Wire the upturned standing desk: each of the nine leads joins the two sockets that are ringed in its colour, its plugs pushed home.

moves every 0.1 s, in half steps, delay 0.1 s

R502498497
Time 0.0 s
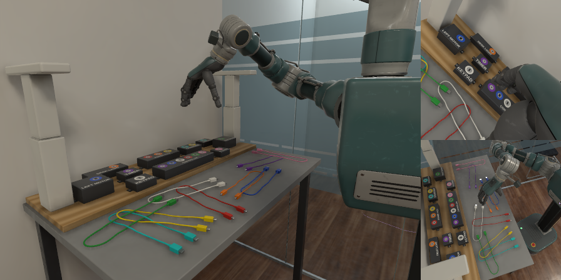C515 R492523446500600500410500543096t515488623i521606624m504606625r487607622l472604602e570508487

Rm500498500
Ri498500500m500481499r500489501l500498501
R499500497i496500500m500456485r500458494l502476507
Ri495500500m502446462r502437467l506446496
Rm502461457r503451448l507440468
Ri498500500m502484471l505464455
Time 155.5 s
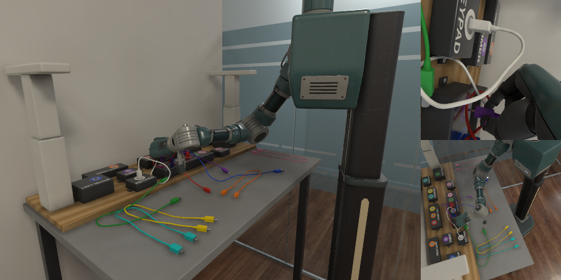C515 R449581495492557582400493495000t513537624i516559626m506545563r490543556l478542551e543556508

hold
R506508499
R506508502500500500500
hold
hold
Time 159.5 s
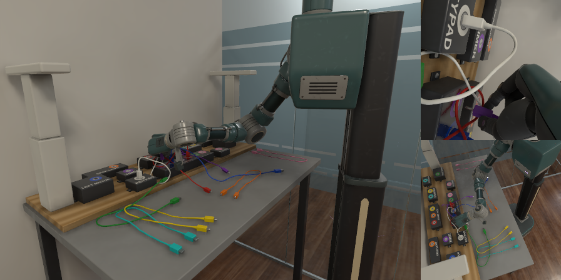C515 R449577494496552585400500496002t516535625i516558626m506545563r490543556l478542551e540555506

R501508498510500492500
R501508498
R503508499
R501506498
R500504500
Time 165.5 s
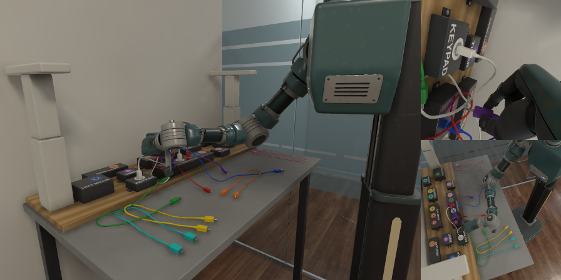C515 R452571476510547588401502511001t515535625i516558627m507545563r490543556l478542551e537552479

R491492538504530505500
R486490544504538505500
R488490542505536506500
R489490541505534506500
R490488542507534505500
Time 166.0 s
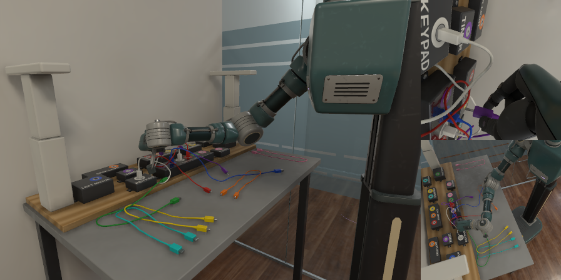C515 R449569485532545583407497537001t515535625i516558627m507545563r490543556l478542551e531549475

R493490539505534503500
R493496534505530503500
R495516525503522502500
R497534515503512502500
R502542504502506501500
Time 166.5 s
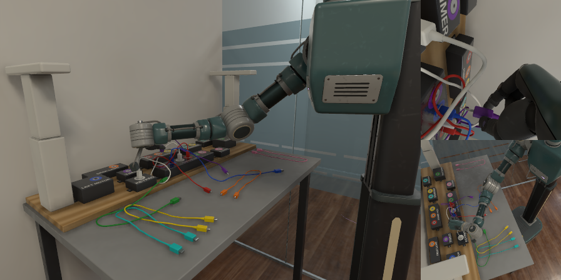C515 R448570495551544574420494559001t514535625i516558627m507545563r490543556l478542551e522542469

R503534499
R502520497
hold
R501500498
hold
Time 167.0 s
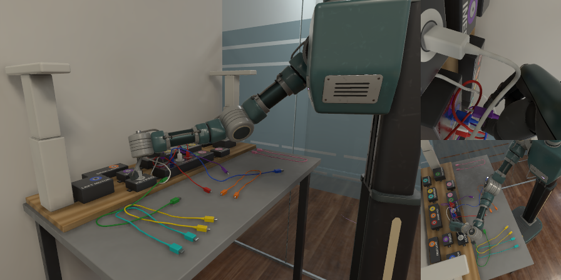C515 R448576495552544573421493561001t514535625i516558627m507545563r490543556l478542551e521542466

Rt503511497i501489496
R501496498499498502500
R503494502489498509500
R510494507480498515500
R510494510475498519500
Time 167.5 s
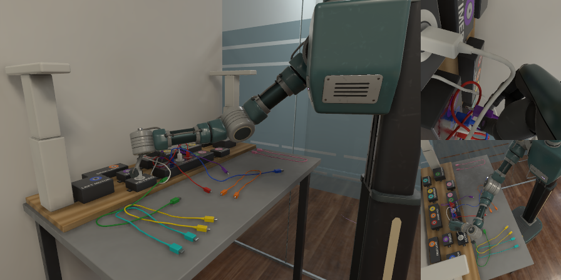C515 R448576495549550572420493560001t516535625i516558626m507545563r490543556l478542551e523543467

R510492510475498519500
R507494505484500513500
Rt501511497
hold
hold
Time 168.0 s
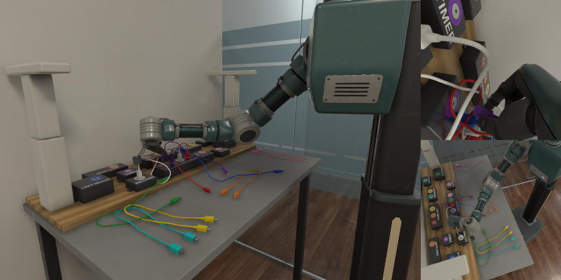C515 R449576497542564564421493560001t516535625i516558626m507545563r490543556l478542551e529547474

hold
R497508493500500493500
R494518491499498487500
R495520489
R501514496t500511497
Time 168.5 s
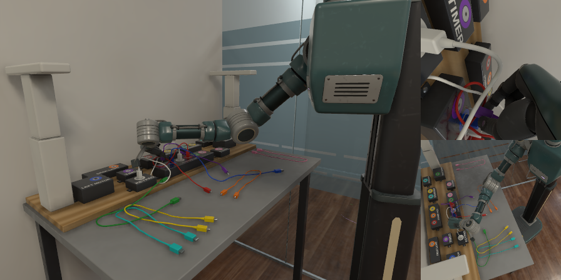C515 R448578496546562564420497560001t516535625i516558626m507545563r490543556l478542551e527546472

R504508501
R504506505
R503504507
R502504504
R502504504
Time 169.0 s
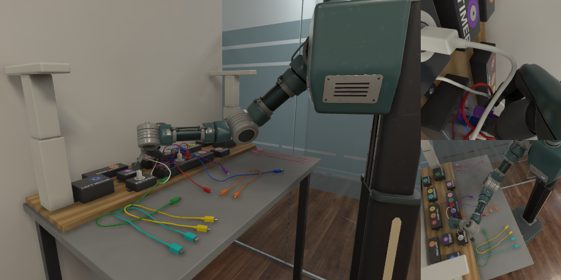C515 R448580497546562564420497560001t515535625i516558626m507545563r490543556l478542551e527546472

R503502502
R503502499
R502502497
R502504494
R503504492t502512496i502488496
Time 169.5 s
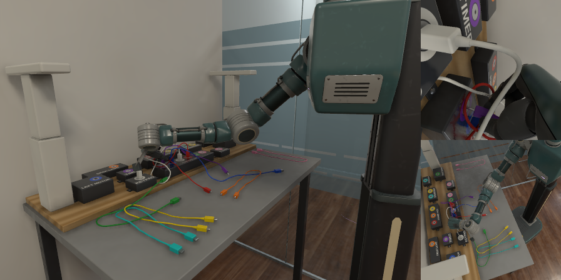C515 R448581498546562564420497560001t514535625i516558626m507545563r490543556l478542551e527547472

R501502491t502514496i502486496
R500502490t503515495i503484494
R498502489t502516494i503482493
R497502491t503518494i504480492
R498500492t503519493i504479491m500501499
